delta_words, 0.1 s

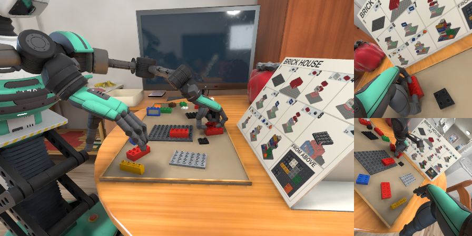R -143 188 355, 0 100 0, 99 0 17, 96, tips 15 -12 123, 21 106 124, 4 106 125, -13 107 122, -28 104 102. L 117 263 589, 3 100 1, -99 3 -17, 19, tips 17 -23 106, 17 -71 108, 6 -44 66, -10 -40 59, -21 -40 53. Base. Camera 287, -1 34 94, 100 3 0

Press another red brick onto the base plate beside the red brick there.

R right 0 L left 11 up 30 away 2 cw 2 close 15t500496499i500505498m500500498r500499499l500499499 B500500500
